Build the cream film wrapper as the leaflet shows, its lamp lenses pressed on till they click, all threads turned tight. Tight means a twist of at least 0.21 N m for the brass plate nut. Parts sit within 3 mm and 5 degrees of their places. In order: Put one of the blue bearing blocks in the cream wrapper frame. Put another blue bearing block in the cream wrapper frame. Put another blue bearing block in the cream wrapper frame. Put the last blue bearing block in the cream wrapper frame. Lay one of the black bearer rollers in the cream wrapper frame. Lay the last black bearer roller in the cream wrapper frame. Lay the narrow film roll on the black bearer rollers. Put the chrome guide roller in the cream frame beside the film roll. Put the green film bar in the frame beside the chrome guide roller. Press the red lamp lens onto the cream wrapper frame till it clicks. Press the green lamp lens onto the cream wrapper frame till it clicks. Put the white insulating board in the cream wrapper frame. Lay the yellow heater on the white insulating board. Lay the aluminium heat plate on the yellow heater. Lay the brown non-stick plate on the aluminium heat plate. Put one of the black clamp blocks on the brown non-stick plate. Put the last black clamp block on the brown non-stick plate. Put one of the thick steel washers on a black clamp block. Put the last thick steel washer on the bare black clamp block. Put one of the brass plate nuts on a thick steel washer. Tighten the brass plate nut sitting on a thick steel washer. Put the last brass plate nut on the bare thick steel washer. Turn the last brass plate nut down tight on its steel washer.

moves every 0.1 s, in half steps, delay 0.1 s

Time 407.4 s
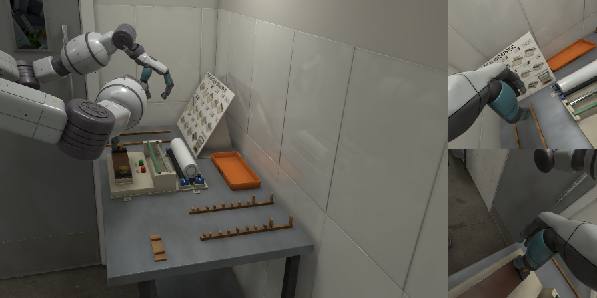C523 R399645597499600500420500559038t524526654i534584655m509584655e423585472 L438610643499600499405499470041t521473653i533412654m509411654e307598640

R522502541500494500500t497506499
R542500522500494500500e498476531
R551502500500494500500t493498500e508474510
R544502472t494495500
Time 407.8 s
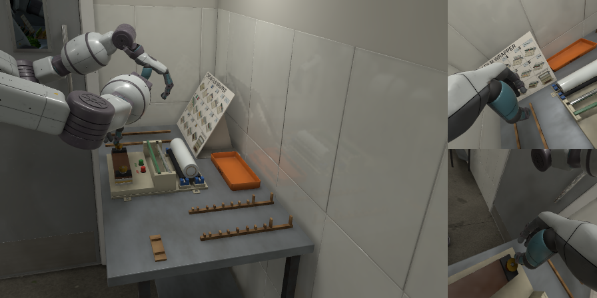C523 R403645604499600500417499556026t524538652i534584655m509584655e421582482 L438610644499600499405499470041t521473653i533412654m509411654e307598640

R527504453500496500500t496492501
R501502447t501490502
R479502453t505491502
R476502470t508498501
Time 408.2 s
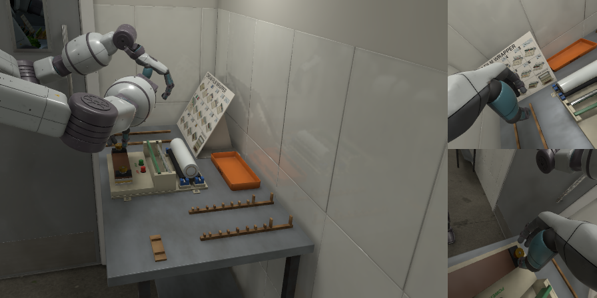C523 R407645596499600500416499554037t514527653i534584655m509584655e424582476 L438611643499600499405499470041t521473653i533412654m509411654e307598640

Rt508503500
Rt505504500
Rt501504500
hold
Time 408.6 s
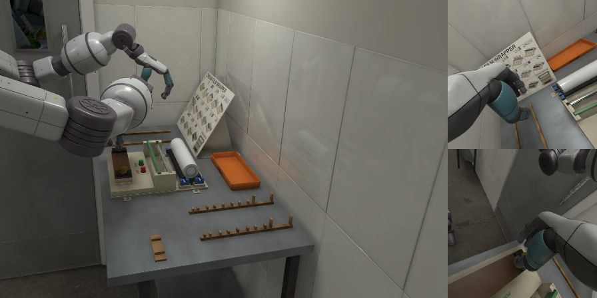C523 R404645593499600500416499554035t523529653i534584655m509584655e425583472 L438610644499600499405499470041t521473653i533412654m509411654e307598640

hold
R501498498t498502500
R503498499
hold
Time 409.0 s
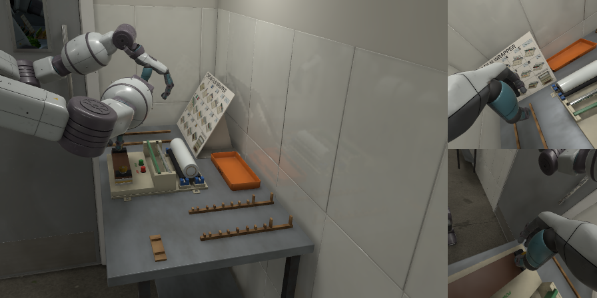C523 R405645593499600500416499554033t522531654i534584655m509584655e425583472 L438610643499600499405499470041t521473653i533412654m509411654e307598640

Rt499502499
hold
hold
R478500506
R460500516
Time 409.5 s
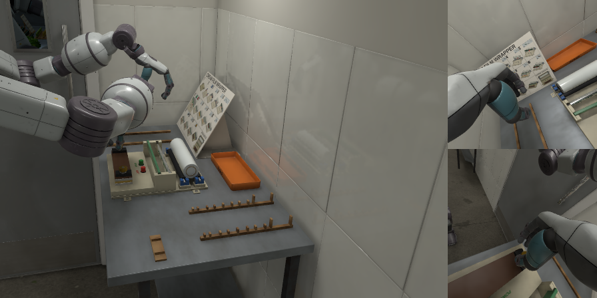C523 R405645593499600500416499554032t522532653i534584655m509584655e425583472 L438610643499600499405499470041t521473653i533412654m509411654e307598640

R465500533e491494532
R484500547
R511500548501498498500t496503499
R534502536t492500500
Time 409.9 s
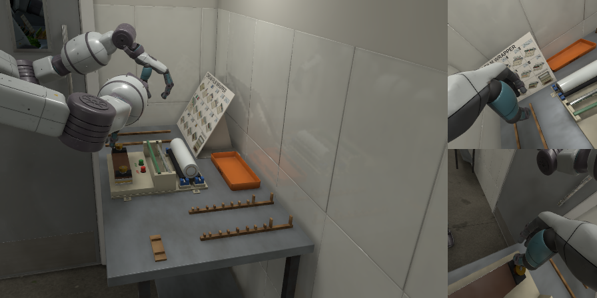C523 R399645600499600499416500554030t526535653i534584655m509584655e423582478 L438610643499600499405499470041t521473653i533412654m509411654e307598640

R549500512
R548502486t495495501
R529502462t499494501
R509500452t501495501e518500453
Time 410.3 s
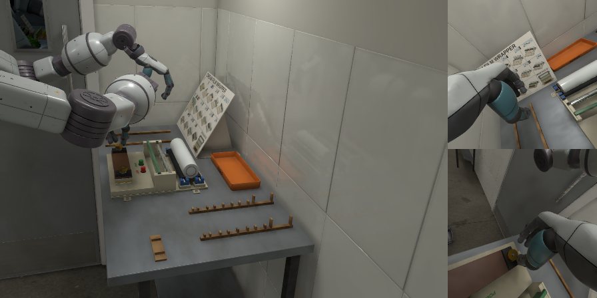C523 R408645601499600500416500554030t517534652i534584655m509584655e422581481 L438611644499600499405499470041t521473653i533412654m509411654e307598640

R505502464t503497501
R508502482t504499501
Rt503501500
R503502502
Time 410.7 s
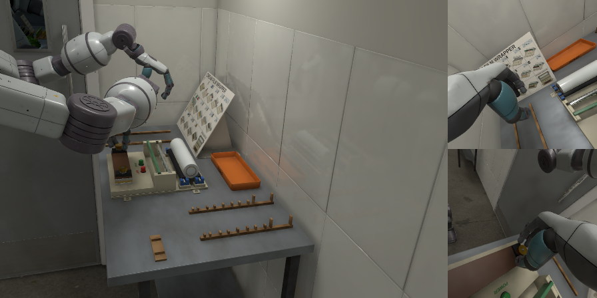C523 R409645594500600500416500554034t519530654i534584655m509584655e424581474 L438610643499600499405499470041t521473653i533412654m509411654e307598640

R502500501t501504500i500498500m500498500
Rt501506500i500495500m500495500
Ri500495500m500495500
Rt500506500i500495500m500495500
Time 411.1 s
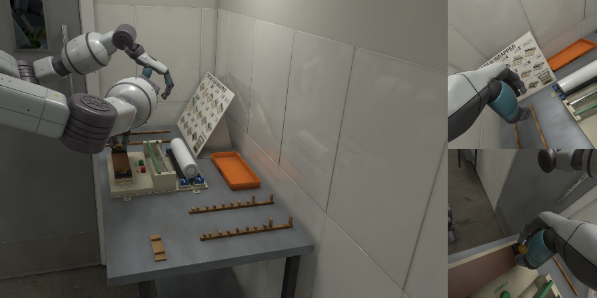C523 R410645594500600500416500553026t521535654i534581655m509581655e424581474 L438610643499600499405499470041t521473653i533412654m509411654e307598640

Rt500505500i500495500m500498500
Rt500505500i500494500m500500499
Rt500506498i499497499m500496498
Rt501516495i498493498m500491497
R500502500500506500500t502522492i498490496m499488496
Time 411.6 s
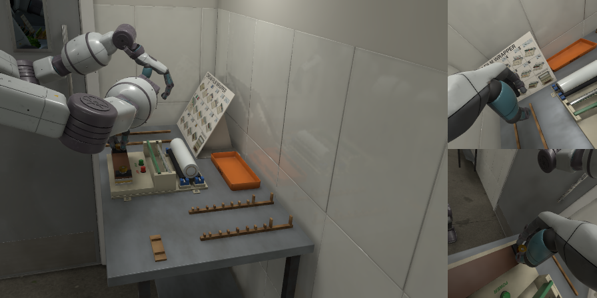C523 R410645594500600500416500553019t521539654i534577655m509579654e424581474 L438610643499600499405499470041t521473653i533412654m509411654e307598640

R500500500500534500500
R500500500500562500500t502522492i498489496m499489496
R500500500500574500500t502521493i498491497m500490496e519496435
R500500500502574501500t502525491i498488496m500488495e514502441
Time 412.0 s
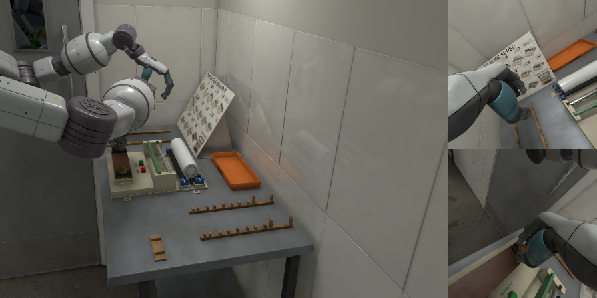C523 R410646594500600499431501572016t522540653i534576654m508577654e426582467 L438610643499600499405499470041t521473653i533412654m509411654e307598640

R502498501503570499500t503528489i498487495m500487494
R502498501503568499500t503529489i498486495m499486494e502514462
R502498501500570500500i497486495
R503498499500572500500t503526490i497488496m500488495
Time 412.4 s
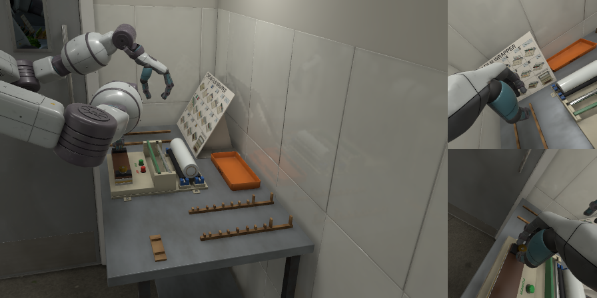C523 R409646594499600499478501597016t521540653i534576654m509577654e428583457 L438610643499600499405499470041t521473653i533412654m509411654e307598640

R502498501501572498500t503525491m500488495
R502498501501574498500t503522492i498489496m500489496
R503498499501578498500t503523492
R504500500501580498500t504526491i497487496m500487495
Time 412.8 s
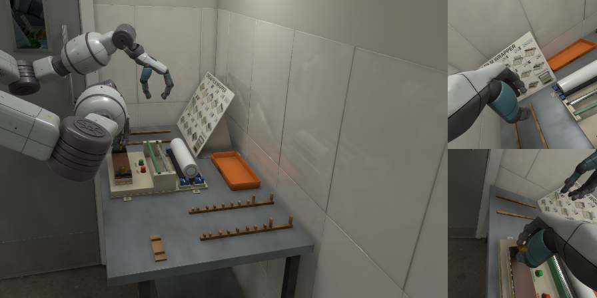C523 R409646594499600499531501595016t521541653i534576654m509577654e424591456 L438610644499600499405499470041t521473653i533412654m509411654e307598640

R504500500499580497500t504529489i496486495m499486494e465538549
R503498499497578498500
R503500499497578498500t505529489
R505500499497580498500i497486495e456528572
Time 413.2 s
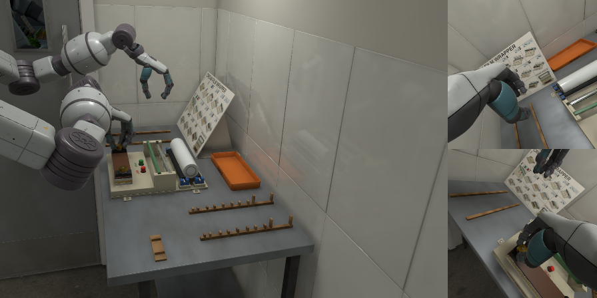C523 R408646595498600500579501562016t520541653i534576654m508577654e416601465 L438610644499600499405499470041t521473653i533412654m509411654e307598640

R505498496497566498500
R505498496497534498500
hold
R502500497500496500500t509530489
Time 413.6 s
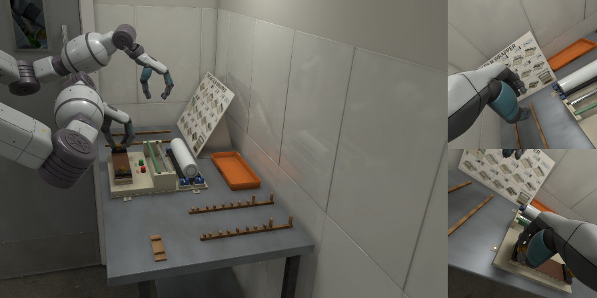C523 R409646595499600500597501522016t518540653i534575654m508577654e408607477 L438611644499600499405499470041t521473653i533412654m509411654e307598640

hold
hold
R502500497
hold
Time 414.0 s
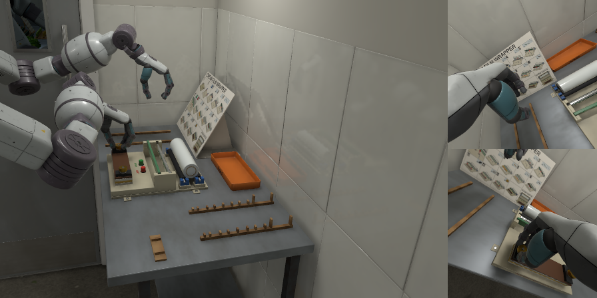C523 R409646595499600501597501525016t519540653i534575654m508577654e408606476 L438610643499600499405499470041t521473653i533412654m509411654e307598640

R500500500500500500500
hold
hold
Rt510530489
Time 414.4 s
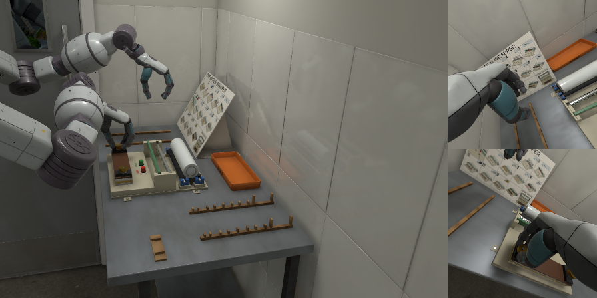C523 R408646595499600501597500525016t519540653i534575654m508578654e408607476 L438610643499600499405499470041t521473653i533412654m509411654e307598640

R500500500500500500500
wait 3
Rt508525491i497489496m500488495
Rt503510498i499496499m500495499
Rt500499500i500501500m499500500
Rm500501500
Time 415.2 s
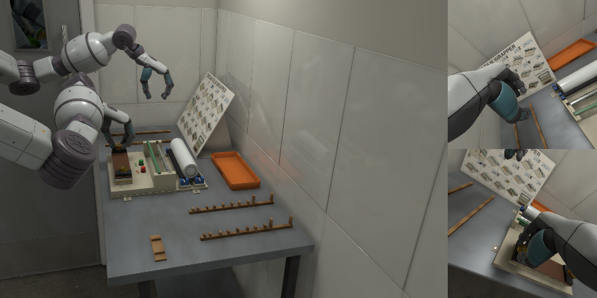C523 R408646595499600502597500525017t519540653i534575654m508578654e408607476 L438610643499600499405499470041t521473653i533412654m509411654e307598640

Rt501500500i500501500
Rt501500500i500501500m500501500
Rt501498500i500502500m500503500
Rt502494500i500507500m500507500
Rt503493500i499509500m501507500
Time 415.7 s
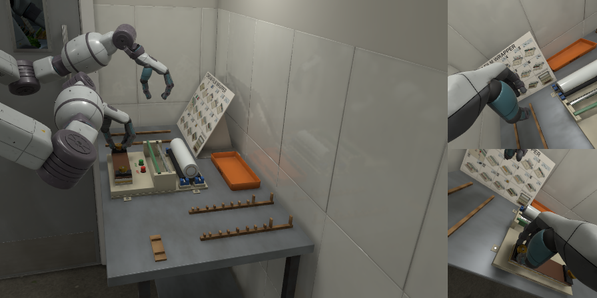C523 R409646595499600501597500525022t518537653i535578654m508580655e408606476 L438610643499600499405499470041t521473653i533412654m509411654e307598640

Rt502495500i499506500m501503500
Rt501499500i499502500m501499500
Ri500499500
R500496500
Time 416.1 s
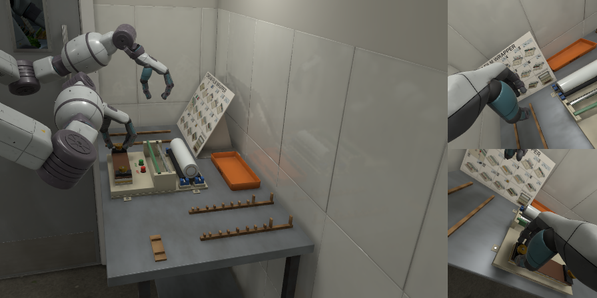C523 R408646595499600501597500525034t521531653i534585654m509585655e408607476 L438610643499600499405499470041t521473653i533412654m509411654e307598640

R501472498499502502500
R504444493t500498500i500501500m500502500
R516442472t500496500i500504500m500504500
R530456445e533482452
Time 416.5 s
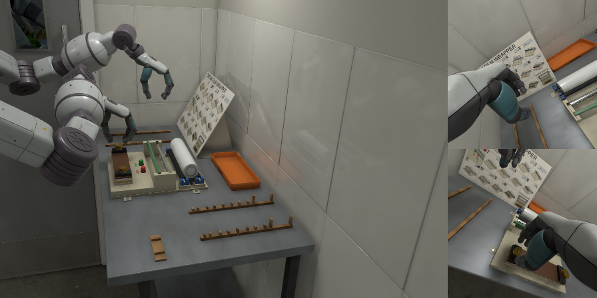C523 R409638594499600501597501524035t521530653i534585654m509586655e409605477 L438610644499600499405499470041t521473653i533412654m509411654e307598640

R543476423498498499500i500502500e536488426
R547490412e531496411
R547500407499498502500t501500500e524500403
R548500410e520496403
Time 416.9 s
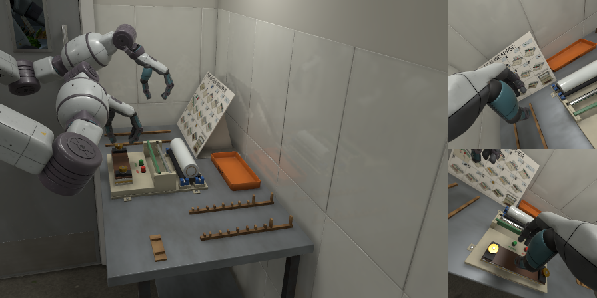C523 R418633577499600501597501525040t521528653i534588654m509588655e416603462 L438611643499600499405499470041t521473653i533412654m509411654e307598640

R548500410e517492403
R548502410498498499500e513492403
R548500410e509490401
R548498410e506486402
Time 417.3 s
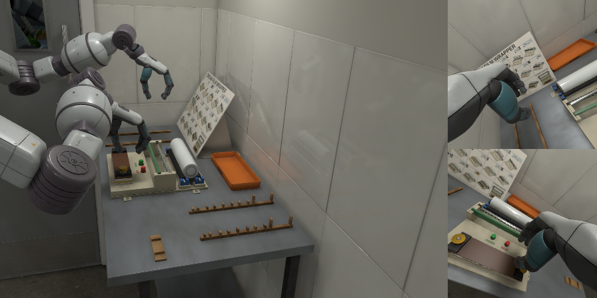C523 R428634557499600501596500526040t521528653i534588654m509588655e420602440 L438611643499600499405499470041t521473653i533412654m509411654e307598640

R548500410499498502500e502484402
R548500410e497482401
R548498410e494478404
R548500410498500499500e489478403
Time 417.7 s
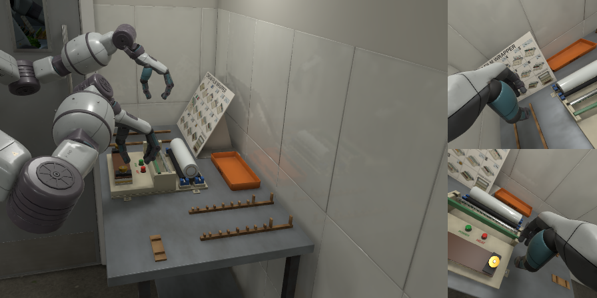C523 R439633537499600500596501527040t521528653i534588654m509588655e420598418 L438610643499600499405499470041t521473653i533412654m509411654e307598640

R548502410498498499500e485476406
R548500410e483472407
R546500409e479470409
R547500412e476470414
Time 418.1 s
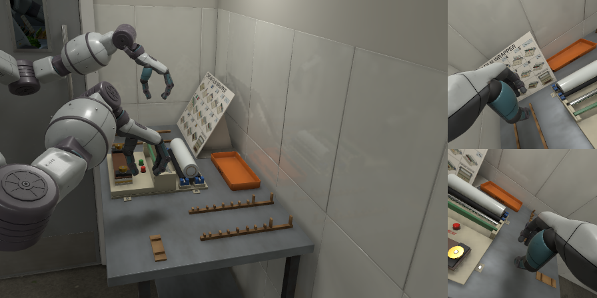C523 R449633518499600500596501528040t521528653i534588654m509588655e417593398 L438610643499600499405499470041t521473653i533412654m509411654e307598640

R539500425500498500500
R530500441
R521500459
R514498476
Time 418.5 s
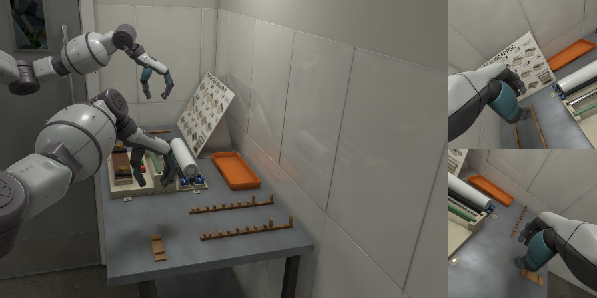C523 R457633502499600500596501529040t521528653i534588654m509588655e412587382 L438610643499600499405499470041t521473653i533412654m509411654e307598640

R506500490
hold
hold
hold
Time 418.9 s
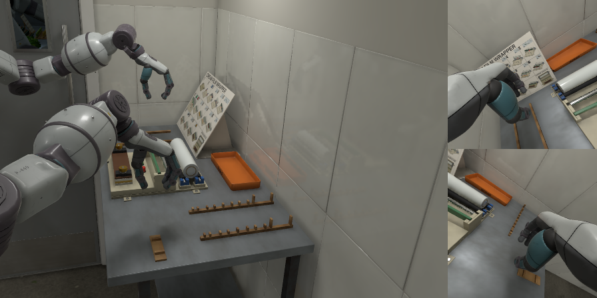C523 R458633500499600500596501529040t521528653i534588654m509588655e411586379 L438610643499600499405499470041t521473653i533412654m509411654e307598640

hold
hold
hold
hold
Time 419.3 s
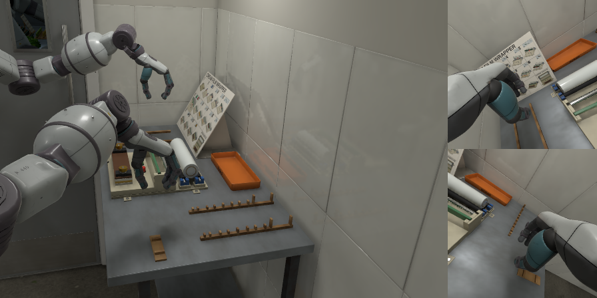C523 R458633500499600500596501529040t521528653i534588654m509588655e411586379 L438610643499600499405499470041t521473653i533412654m509411654e307598640

hold
hold
hold
hold
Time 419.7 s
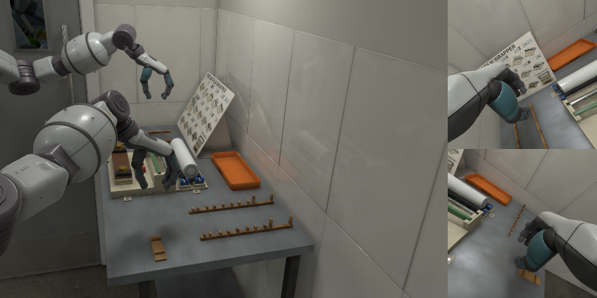C523 R458633500499600500596501529040t521528653i534588654m509588655e411586379 L438610643499600499405499470041t521473653i533412654m509411654e307598640

done
